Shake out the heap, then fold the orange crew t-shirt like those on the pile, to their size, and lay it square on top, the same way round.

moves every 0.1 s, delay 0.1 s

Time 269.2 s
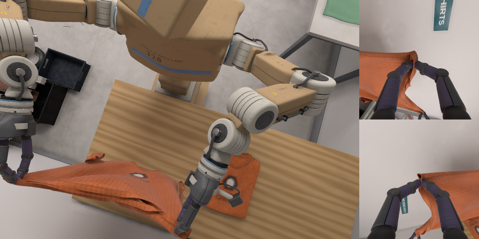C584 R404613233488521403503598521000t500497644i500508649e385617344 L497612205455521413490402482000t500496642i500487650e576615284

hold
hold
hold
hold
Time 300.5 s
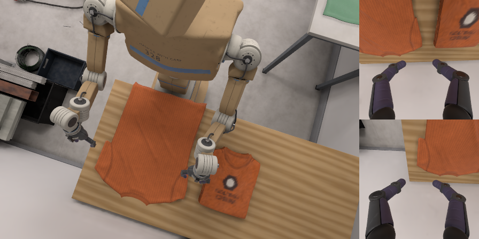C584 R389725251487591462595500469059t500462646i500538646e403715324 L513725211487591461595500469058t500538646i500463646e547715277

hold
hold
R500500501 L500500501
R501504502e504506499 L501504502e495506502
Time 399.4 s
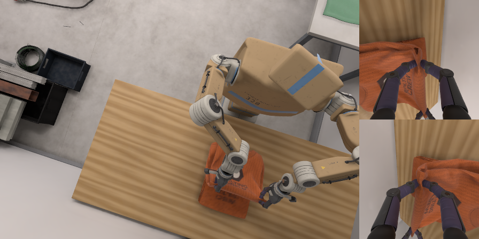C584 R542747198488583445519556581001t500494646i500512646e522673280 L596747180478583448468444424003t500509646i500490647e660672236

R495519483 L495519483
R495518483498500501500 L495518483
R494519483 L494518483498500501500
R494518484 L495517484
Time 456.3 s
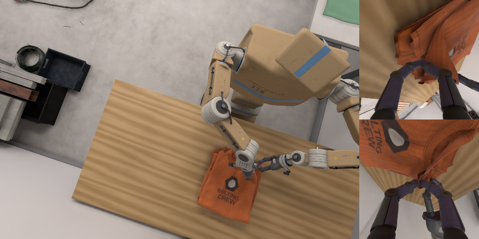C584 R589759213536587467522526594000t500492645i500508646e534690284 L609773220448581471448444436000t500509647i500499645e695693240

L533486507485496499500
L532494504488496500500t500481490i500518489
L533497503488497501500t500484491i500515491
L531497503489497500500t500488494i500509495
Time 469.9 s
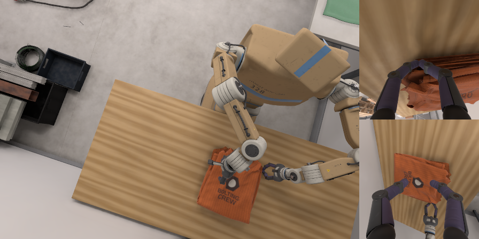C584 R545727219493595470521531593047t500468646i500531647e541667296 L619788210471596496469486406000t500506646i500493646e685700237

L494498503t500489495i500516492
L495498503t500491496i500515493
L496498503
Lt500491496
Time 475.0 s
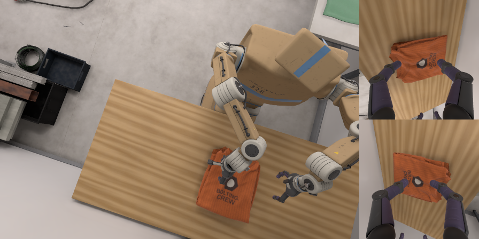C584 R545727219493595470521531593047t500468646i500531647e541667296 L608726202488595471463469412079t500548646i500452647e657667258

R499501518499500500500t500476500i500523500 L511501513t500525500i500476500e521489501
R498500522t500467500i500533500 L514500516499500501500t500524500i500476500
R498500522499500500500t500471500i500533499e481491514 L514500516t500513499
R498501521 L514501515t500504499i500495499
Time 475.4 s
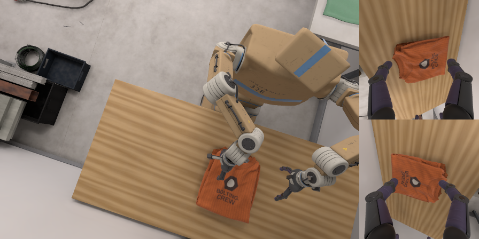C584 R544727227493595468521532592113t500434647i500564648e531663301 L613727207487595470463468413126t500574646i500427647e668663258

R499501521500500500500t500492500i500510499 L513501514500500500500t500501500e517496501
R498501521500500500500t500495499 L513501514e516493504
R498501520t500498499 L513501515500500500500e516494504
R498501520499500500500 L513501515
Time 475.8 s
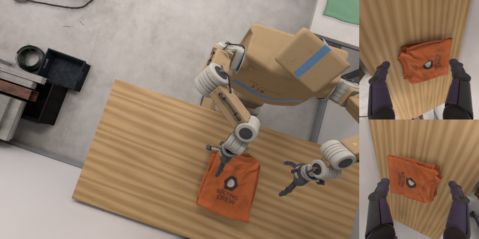C584 R544728235493594468521533592126t500425646i500574647e524661307 L618728213487594470463467413126t500575646i500426646e676660260

R498501520 L513501515499500500500
R498500520 L513501515
R499501521500500500500e492495513 L513501515
R499501521e494493515 L513501514500500500500
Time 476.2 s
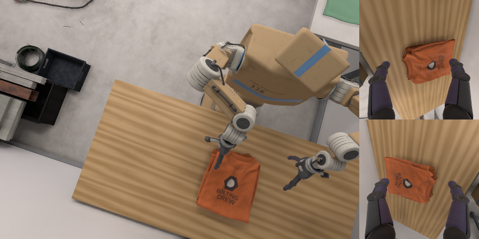C584 R543729243493594466521535591126t500426646i500574647e518660313 L623729218487594468464466413126t500575646i500426646e684659260

R498500521e493495513 L513500514
R498500520500500500500 L513501514
R498501520 L513501515500500500500
R498501520499500501500 L513501515
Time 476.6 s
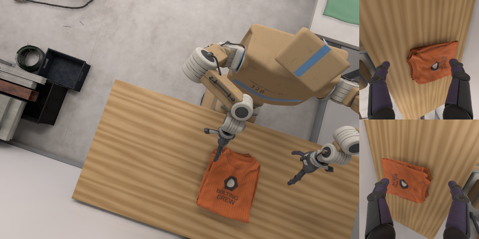C584 R542730251492594465521535591126t500425646i500574647e514658319 L629730224486594468464465414126t500575646i500426646e691659261

R499501520 L513501514499500500500
R499501520 L513501514
R498501520500500500500 L512500515
R498501520 L513501515500500500500
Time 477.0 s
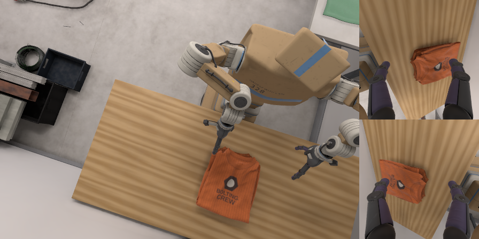C584 R541731260492593464521537591126t500425646i500574647e510658324 L634731230486593466464464414126t500575646i500426646e697659263

R498500520500500500500 L513501514
R499500520 L513501514500500500500
R499501519500500500500 L512501513499500500500
R499500512 L507500509
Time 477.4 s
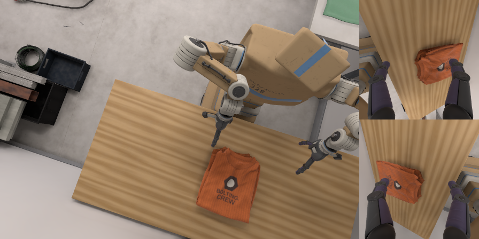C584 R540731267492593463521537590126t500425646i500574647e506659329 L640732235486593465464462415126t500575646i500426646e703659265

R500499505500500500500
hold
hold
L501499501
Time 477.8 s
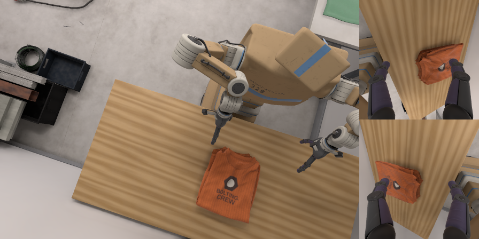C584 R540731268492593463521537590126t500425646i500574647e506659330 L640732236486593465464463415126t500575646i500426646e703659265

hold
hold
R500498501
hold
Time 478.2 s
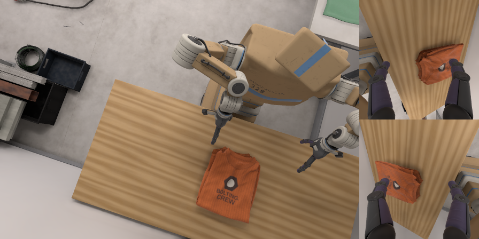C584 R540731268492593464521537590126t500425646i500574647e506659330 L640732236486593465464463415126t500575646i500426646e703659265

hold
R501499501
hold
hold
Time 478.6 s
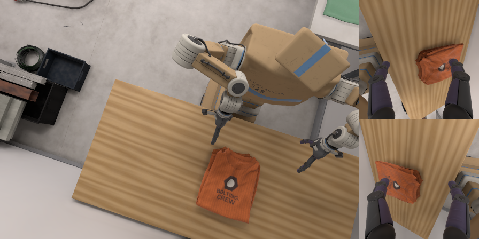C584 R540731268492593464521537590126t500425646i500574647e506659330 L640732236486593465464463415126t500575646i500426646e703659265

done
